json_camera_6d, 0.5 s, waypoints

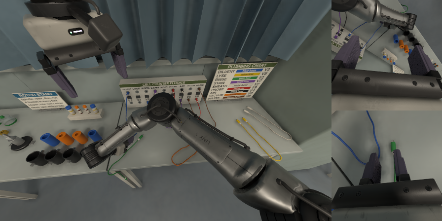R -194 145 583, 46 -16 87, 84 40 -37, 27. L -143 -68 233, 0 67 74, -76 48 -44, 94. Base. Camera 604, 0 -67 -74
{"right": {"position": [-0.194, 0.145, 0.583], "rotation": [0.289, -0.901, -0.322, 0.838, 0.401, -0.369], "gripper": 0.027}, "left": {"position": [-0.143, -0.068, 0.233], "rotation": [0.649, 0.562, -0.512, -0.761, 0.480, -0.437], "gripper": 0.094}, "base": [0.000, 0.000, 0.000]}

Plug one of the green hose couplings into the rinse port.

{"right": {"position": [-0.158, 0.150, 0.635], "rotation": [0.279, -0.891, -0.359, 0.827, 0.413, -0.382], "gripper": 0.027}, "left": {"position": [-0.143, -0.068, 0.233], "rotation": [0.649, 0.562, -0.512, -0.760, 0.480, -0.437], "gripper": 0.094}, "base": [0.000, 0.000, 0.000]}
